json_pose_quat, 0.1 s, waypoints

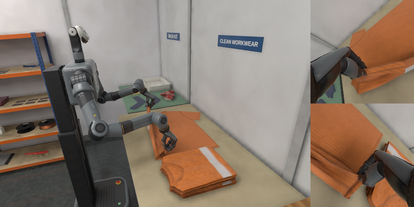R 521 -318 64, -30 -2 -95, 95 6 -30, 0, tips 15 34 122, 23 44 123, 6 46 124, -13 47 121. L 509 174 150, -14 -1 -99, -99 -5 14, 0, tips 15 -39 124, 24 -52 125, 6 -52 125, -13 -48 121. Base. Camera 270 -1310 791, 18 91 -38, 97 -21 -6
{"right": {"position": [0.521, -0.318, 0.064], "rotation": [0.105, -0.676, -0.721, 0.112], "gripper": 0.000, "thumb": [0.015, 0.034, 0.122], "index": [0.023, 0.044, 0.123], "middle": [0.006, 0.046, 0.124], "ring": [-0.013, 0.047, 0.121]}, "left": {"position": [0.509, 0.174, 0.150], "rotation": [0.053, 0.724, -0.686, -0.048], "gripper": 0.000, "thumb": [0.015, -0.039, 0.124], "index": [0.024, -0.052, 0.125], "middle": [0.006, -0.052, 0.125], "ring": [-0.013, -0.048, 0.121]}, "base": [0.000, 0.000, 0.000]}

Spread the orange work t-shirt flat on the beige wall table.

{"right": {"position": [0.527, -0.317, 0.065], "rotation": [0.113, -0.675, -0.720, 0.117], "thumb": [0.021, 0.067, 0.105], "index": [0.022, 0.026, 0.112], "middle": [0.006, 0.037, 0.118], "ring": [-0.012, 0.048, 0.120]}, "left": {"position": [0.525, 0.175, 0.147], "rotation": [0.054, 0.724, -0.686, -0.047], "thumb": [0.023, -0.081, 0.101], "index": [0.022, -0.028, 0.113], "middle": [0.006, -0.039, 0.118], "ring": [-0.012, -0.048, 0.121]}, "base": [0.000, 0.000, 0.001]}
